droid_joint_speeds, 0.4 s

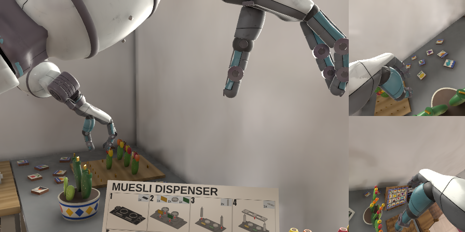R joints 71 69 -32 92 47 -91 42, 696 -651 560, 8 -6 -99, 80 -59 10, 119, tips 21 -14 152, 30 130 154, 6 130 155. L joints 74 65 -84 125 34 -74 73, 585 276 221, -1 8 -100, -99 -10 0, 34, tips 21 -31 153, 34 -85 155, 9 -85 154. Torso joints 558. Camera 363 -1115 629, 34 92 -21, 94 -35 1

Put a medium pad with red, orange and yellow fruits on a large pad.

[0.00, 0.00, 0.00, 0.00, 0.00, 0.00, 0.00, 0.00, 0.000, 0.000, 0.000, 0.000, 0.000, 0.000, 0.000, 0.000, 0.000, -0.06, 0.34, 0.01, -0.52, 0.43, 0.99, -0.49, 0.71, 0.000, 0.000, 0.000, 0.000, 0.000, 0.000, 0.000, 0.000, 0.000, -0.001]
